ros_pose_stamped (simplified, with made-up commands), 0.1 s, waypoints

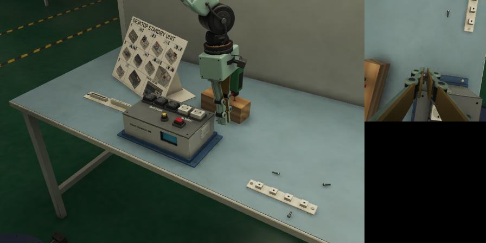R 687 -657 107, 0 -12 -99, -100 -1 0, 8. Base. Camera -196 -1096 759, 68 47 -56, 56 -83 -2
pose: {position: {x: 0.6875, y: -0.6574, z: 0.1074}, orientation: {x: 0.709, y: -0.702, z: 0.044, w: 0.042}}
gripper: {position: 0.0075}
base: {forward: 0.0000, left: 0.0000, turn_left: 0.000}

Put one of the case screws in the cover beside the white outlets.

pose: {position: {x: 0.6867, y: -0.6578, z: 0.1073}, orientation: {x: 0.710, y: -0.702, z: 0.042, w: 0.038}}
gripper: {position: 0.0052}
base: {forward: -0.0006, left: -0.0001, turn_left: 0.000}
